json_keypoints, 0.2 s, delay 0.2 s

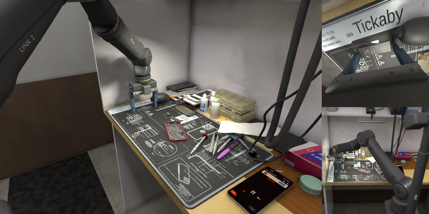R 551 449 13, 0 0 -100, 100 -4 0, 96. Camera 204 -258 394, 47 77 -44, 85 -53 -2
{"arm": {"points": [550.8, 449.3, 133.4, 493.0, 451.4, 13.4, 608.6, 447.0, 13.4]}}

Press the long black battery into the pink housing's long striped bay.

{"arm": {"points": [550.2, 449.4, 133.4, 501.6, 451.1, 13.4, 598.6, 447.4, 13.3]}}
